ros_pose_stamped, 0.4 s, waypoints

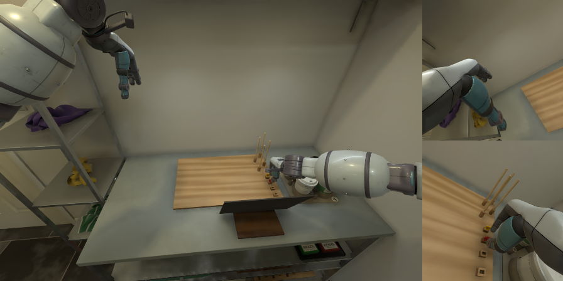R 707 -408 70, 9 -3 -100, 97 -24 10, 9, tips 21 37 153, 23 79 155, 9 54 93. L 742 196 563, 0 0 -100, -100 0 0, 119, tips 22 14 152, 30 -130 154, 6 -130 154. Base. Camera 139 -11 747, 81 -10 -58, -12 -99 0
right_pose: {position: {x: 0.7073, y: -0.4083, z: 0.0702}, orientation: {x: 0.786, y: 0.617, z: 0.027, w: 0.041}}
right_gripper: {position: 0.0093}
right_thumb: {thumb_x: 0.0211, thumb_y: 0.0371, thumb_z: 0.1533}
right_index: {index_x: 0.0233, index_y: 0.0792, index_z: 0.1546}
right_middle: {middle_x: 0.0088, middle_y: 0.0545, middle_z: 0.0927}
left_pose: {position: {x: 0.7423, y: 0.1960, z: 0.5631}, orientation: {x: -0.707, y: 0.707, z: 0.001, w: 0.001}}
left_gripper: {position: 0.1190}
left_thumb: {thumb_x: 0.0215, thumb_y: 0.0136, thumb_z: 0.1519}
left_index: {index_x: 0.0299, index_y: -0.1296, index_z: 0.1536}
left_middle: {middle_x: 0.0058, middle_y: -0.1301, middle_z: 0.1545}
base: {forward: 0.0000, left: 0.0000, turn_left: 0.000}

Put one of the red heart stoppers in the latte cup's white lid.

right_pose: {position: {x: 0.7064, y: -0.4070, z: 0.0630}, orientation: {x: 0.786, y: 0.617, z: 0.027, w: 0.041}}
right_gripper: {position: 0.0062}
right_thumb: {thumb_x: 0.0211, thumb_y: 0.0411, thumb_z: 0.1533}
right_index: {index_x: 0.0233, index_y: 0.0772, index_z: 0.1546}
right_middle: {middle_x: 0.0088, middle_y: 0.0545, middle_z: 0.0929}
left_pose: {position: {x: 0.7427, y: 0.1962, z: 0.5620}, orientation: {x: -0.707, y: 0.707, z: 0.002, w: 0.001}}
base: {forward: 0.0002, left: 0.0000, turn_left: 0.000}
